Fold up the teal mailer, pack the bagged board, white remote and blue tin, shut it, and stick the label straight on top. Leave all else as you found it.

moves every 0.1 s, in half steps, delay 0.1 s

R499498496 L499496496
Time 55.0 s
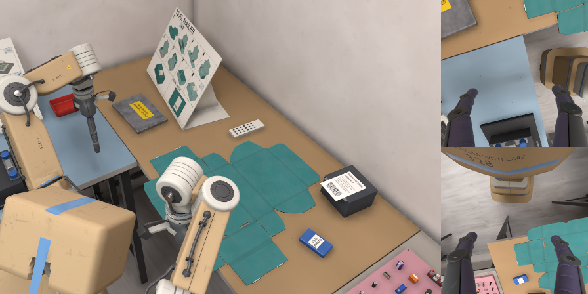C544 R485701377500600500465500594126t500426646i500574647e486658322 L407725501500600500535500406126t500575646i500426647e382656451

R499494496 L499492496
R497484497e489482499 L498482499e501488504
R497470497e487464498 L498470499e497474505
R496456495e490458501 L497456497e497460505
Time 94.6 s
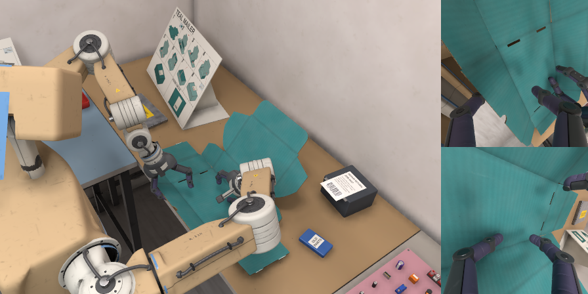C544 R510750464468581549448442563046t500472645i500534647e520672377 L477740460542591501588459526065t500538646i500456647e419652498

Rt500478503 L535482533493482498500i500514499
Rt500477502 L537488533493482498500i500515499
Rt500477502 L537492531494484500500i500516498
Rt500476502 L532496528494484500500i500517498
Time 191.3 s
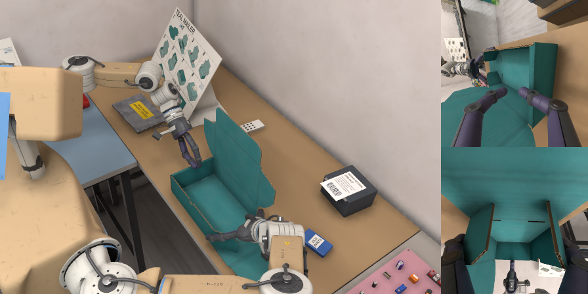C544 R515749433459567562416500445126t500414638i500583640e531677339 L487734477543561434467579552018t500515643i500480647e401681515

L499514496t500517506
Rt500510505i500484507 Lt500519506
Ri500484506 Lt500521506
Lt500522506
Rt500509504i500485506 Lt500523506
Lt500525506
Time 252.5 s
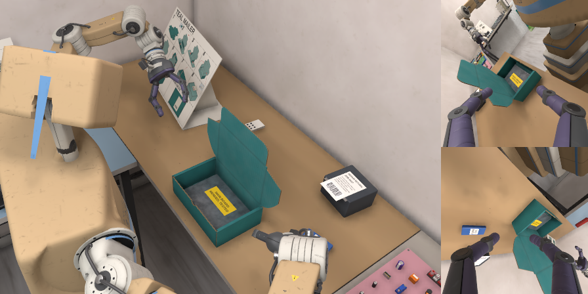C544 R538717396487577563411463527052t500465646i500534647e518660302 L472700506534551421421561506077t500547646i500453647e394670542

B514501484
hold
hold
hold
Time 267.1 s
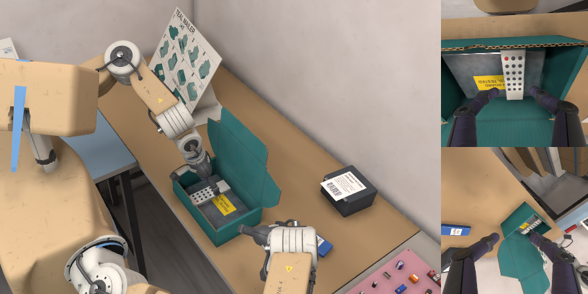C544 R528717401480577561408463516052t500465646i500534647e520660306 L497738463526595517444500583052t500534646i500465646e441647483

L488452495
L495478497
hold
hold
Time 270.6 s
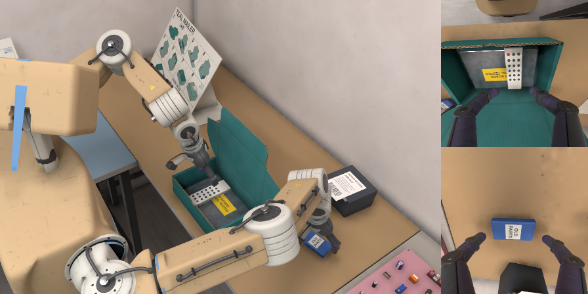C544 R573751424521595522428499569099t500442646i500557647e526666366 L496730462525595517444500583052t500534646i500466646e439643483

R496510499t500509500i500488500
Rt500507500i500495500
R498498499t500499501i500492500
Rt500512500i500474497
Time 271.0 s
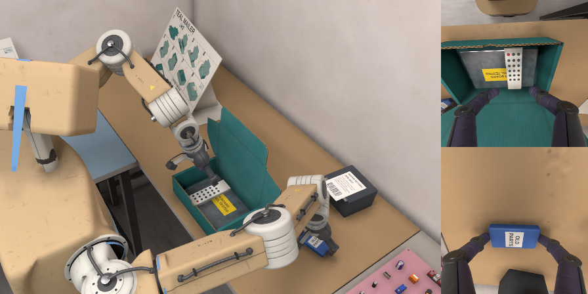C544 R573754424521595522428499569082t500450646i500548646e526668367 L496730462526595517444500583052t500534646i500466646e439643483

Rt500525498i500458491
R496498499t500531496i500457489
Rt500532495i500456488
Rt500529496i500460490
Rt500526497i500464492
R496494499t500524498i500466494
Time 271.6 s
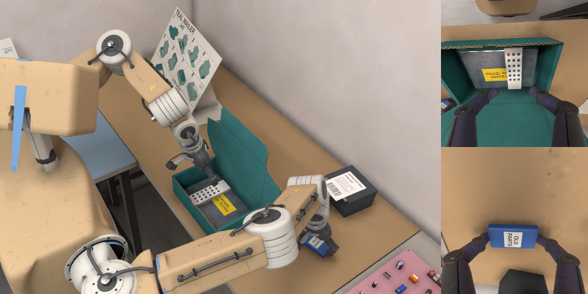C544 R573754424521595522428500569078t500450646i500545646e526669367 L496730462525595517444500583052t500534646i500466646e439643483

R496488499t500522498i500468494
R496474499t500521498i500470495
R496456499
R495434497
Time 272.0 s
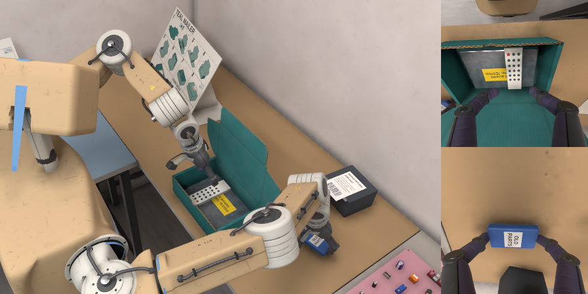C544 R573751424521595523428499569079t500449646i500545646e526667366 L496730462525595517444500583052t500534646i500466646e439643483

R492418494t500520499
R491430492
R492452494
R493474498
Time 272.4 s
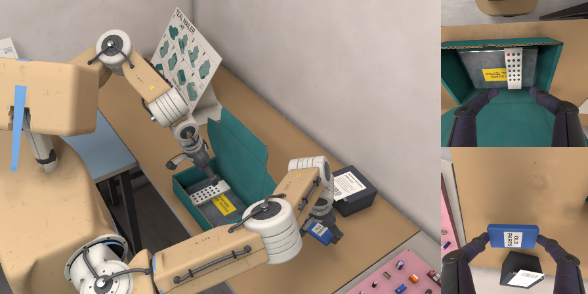C544 R572738423521595523428499569079t500449646i500545646e525659364 L495729462525595517444500583052t500534646i500466646e439643483

R496490499
hold
hold
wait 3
R494496500
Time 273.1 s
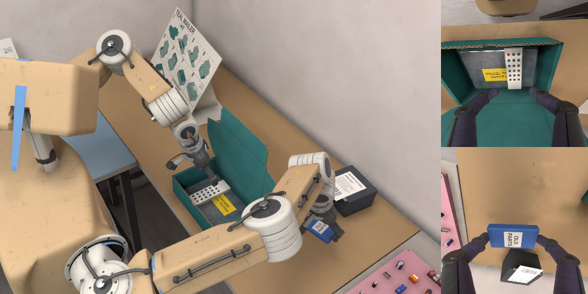C544 R572736423521595522428499569079t500449646i500545646e525657363 L496730462525595517444500583052t500534646i500466646e439643483

hold
R496496499
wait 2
R504494465505504509500 L487490531492510502500t500501500
R509490428512508519500e518500434 L474480564485520505500
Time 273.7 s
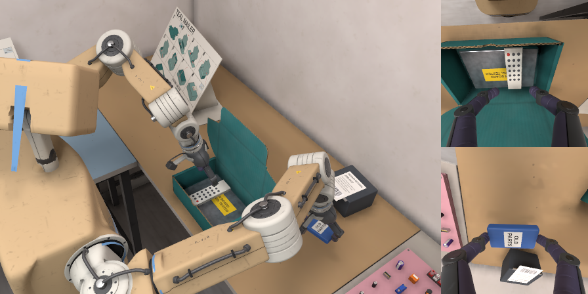C544 R572736423521595522428499569079t500449646i500545646e525657363 L496730462525595517444500583052t500534646i500466646e439643483

R499480402523510533500e520498394 L459476586480528502500
R477470392530508543500 L446474592475534499500
R438452414536496550500 L437474588473538494500
R402440453536482550500 L432476579475540487500
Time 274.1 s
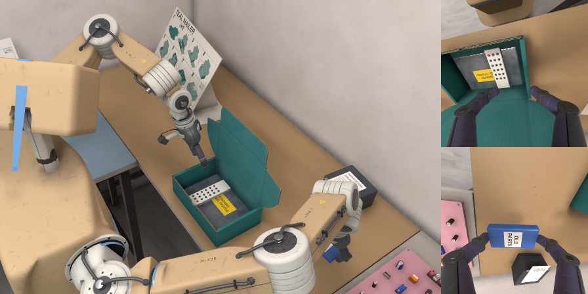C544 R571732405503593535435475572079t500449646i500545646e528657342 L488725478526597499461511591052t500535646i500466646e424643504

R379434489529470546500 L428478572477540480500e369528584
R372436514520462538500 L423480563477540473500e362536567
R368444528507456529500 L423480551480538468500
R365452529497452526500 L425480542484534463500
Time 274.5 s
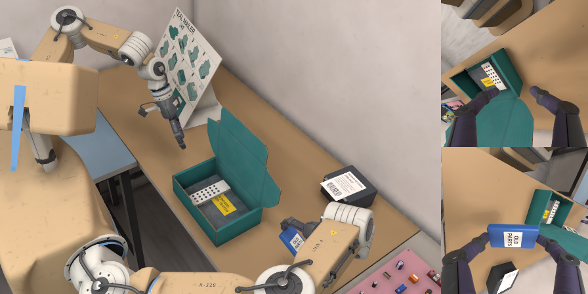C544 R548720401468580550437442552079t500449646i500545646e527657328 L474721492535590475491530595052t500535646i500466646e396648523

R358458522492450523500 L438482529489526466500
R358462514487448521500 L455486516494518475500
R361470503482446518500e488458577 L478492505496510487500
R363482502477442513500e479450590 L492496502499504496500
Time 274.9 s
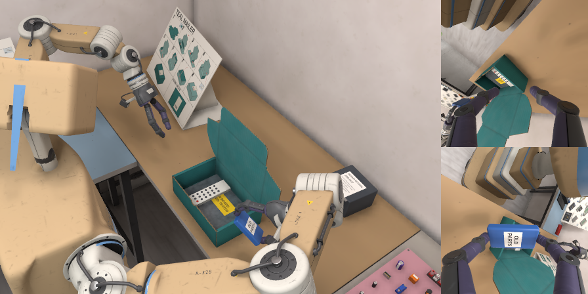C544 R520711405442575531432434532079t500449646i500545646e527652336 L462717498548578459518537591052t500535646i500466646e371659528

R384506519482438497500
R409532544496434480500 L499496498
R447550573517438468500
R482554591538444461500
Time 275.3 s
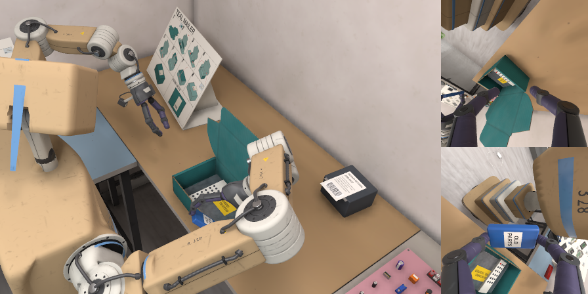C544 R496712409438578495422438507079t500449646i500545646e521643357 L461717499549576458520537591052t500535646i500466646e370660528

R510552608550448458500
R526542613552458459500
R535530615550468460500
R539518607547476463500
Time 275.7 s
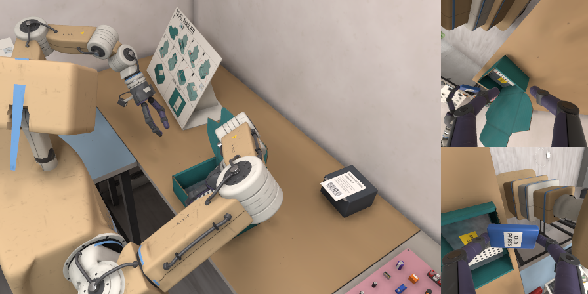C544 R497724431463593502414467461079t500449646i500545646e515643373 L461717499549577458520537591052t500535646i500466646e370659528

R534508584537482470500
R525502555527490479500
R514500527515496489500
R507498508
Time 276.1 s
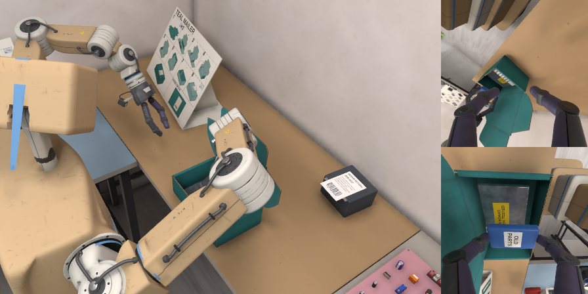C544 R504727450481596522417497444079t500449646i500545646e512644378 L461717499549577458520537591052t500535646i500466646e370659528

hold
hold
hold
R499496496502500499500
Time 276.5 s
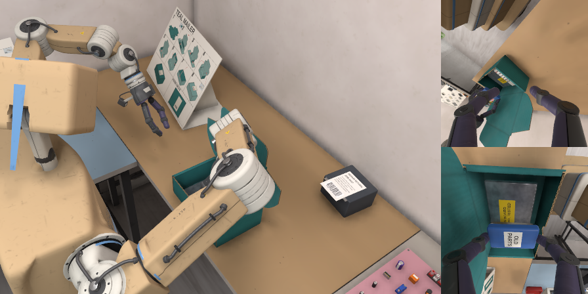C544 R505727451483595525417500444079t500449646i500545646e512644378 L461717499549577458520537591052t500535646i500466646e370659528

L501498496
L500498494
R499498498 L500496494
hold
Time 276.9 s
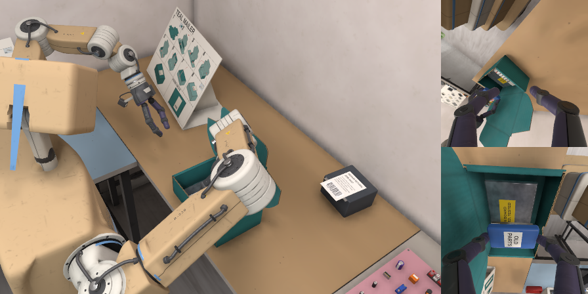C544 R505727451483595525417500444079t500449646i500545646e512644378 L461717498549577458520537591052t500535646i500466646e370659528

hold
hold
R501524498500502500500
R504552501
R506568500
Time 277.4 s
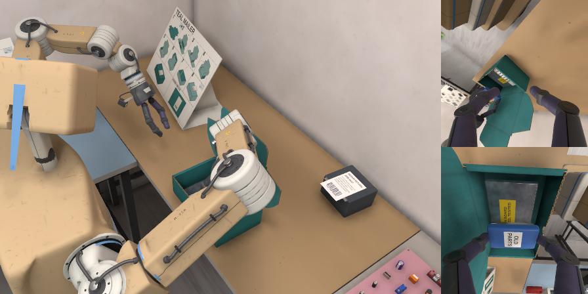C544 R505729451483595525417500444079t500449646i500545646e513645378 L461717498549576458520537591052t500535646i500466646e370659528

R504568499
R499560498
R499550496
R499536496
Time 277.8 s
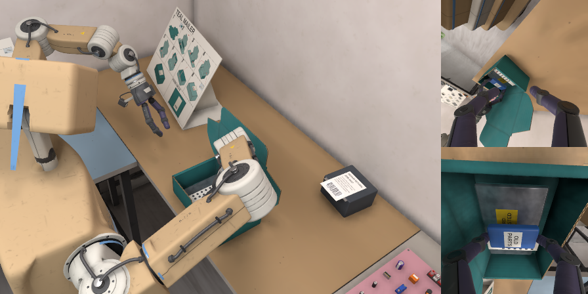C544 R506743452483595525417500444079t500449646i500545646e515654381 L461717498549577458520537591052t500535646i500466646e370659528

R499524496t500515499i500478497
R499510496t500505500i500492500
R499502498t500499500i500501500
Rt500497500i500503500
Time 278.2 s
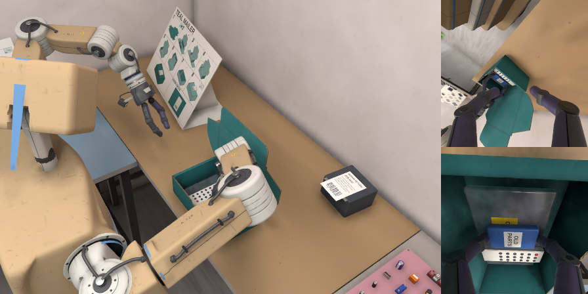C544 R505750452483595525417500444080t500449646i500545646e516658382 L461717498549577458520537591052t500535646i500466646e370659528

Rt500495500i500505500
R501498496t500493500i500510500
Rt500498500i500508500
R499496496t500501500i500504500
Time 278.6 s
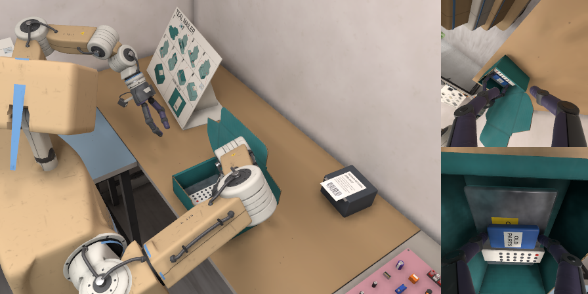C544 R506750452483595525417500444092t500443646i500551647e516659382 L461717498549576458520537591052t500535646i500466646e370659528

R499492498
R499478498
R499462496
R496448495
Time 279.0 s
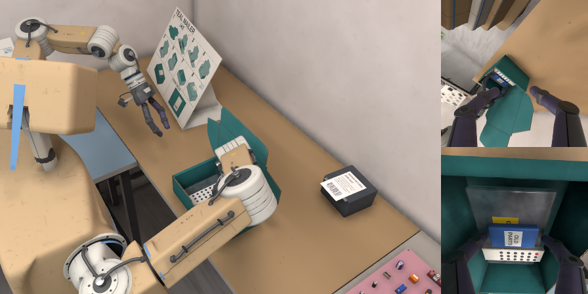C544 R506748452483595525417500444095t500444646i500555647e516658382 L461717498549577458520537591052t500535646i500466646e370659528

R494438495
R489428493
R486426490e486452488
R491450490
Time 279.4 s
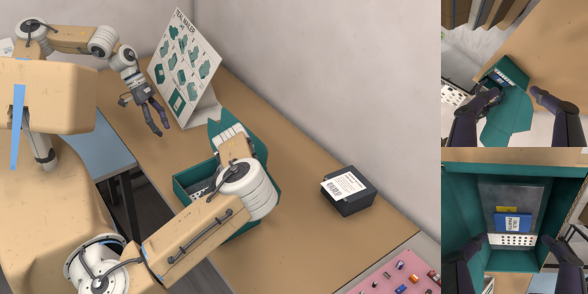C544 R505736451483595526417501445095t500444646i500555647e515650379 L461717498549576458520537591052t500535646i500466646e370659528

R496478495
R497494497
hold
hold
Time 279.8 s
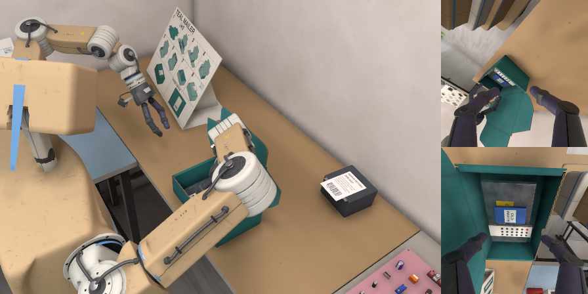C544 R503730451483595525417500444095t500444646i500555647e513645378 L461717498549576458520537591052t500535646i500466646e370659528

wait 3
R503498495
hold
hold
R499498496
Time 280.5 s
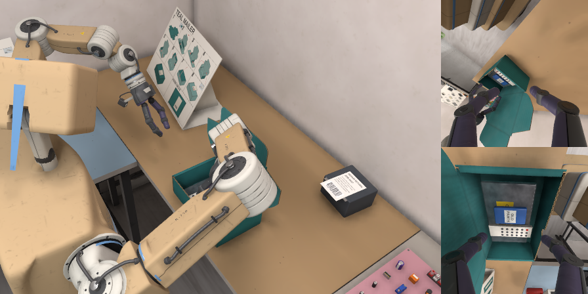C544 R504730450483595525417500444095t500444646i500555647e513645378 L461717498549577458520537591052t500535646i500466646e370659528

hold
Lt500505500i500495500
Lt500517500i500483500
Lt500528500i500472500
Lt500533500i500469501
Lt500535493i500463492
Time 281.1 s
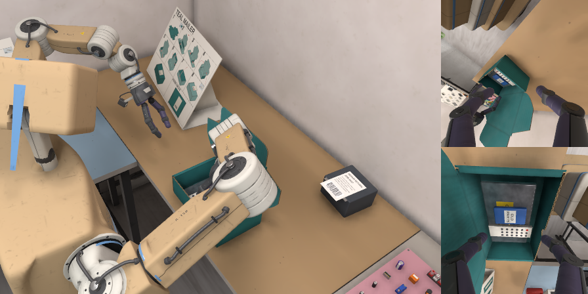C544 R504730450483595525417500444095t500444646i500555647e513645378 L461717498549577458520537591085t500552646i500450647e370659528

Lt500534483i500461483
Lt500524483i500469482
Lt500514489
Lt500506495
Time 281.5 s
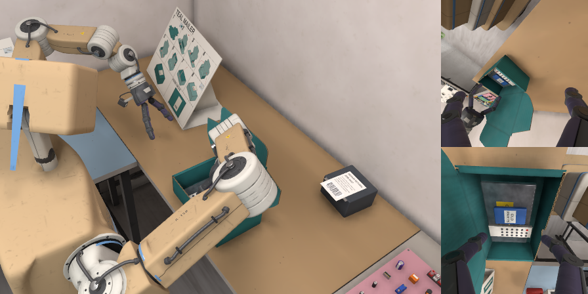C544 R504730450483595525417500444095t500444646i500555647e513645378 L461717498549577458520537591126t500594633i500405634e370659528

Lt500506494
Lt500502497
R497496497501502504500t500506500i500495500 L503500497499502498500t500497502i500505503
R473486494504512526500t500514500i500488500 L524518489499520490500t500495504i500506504
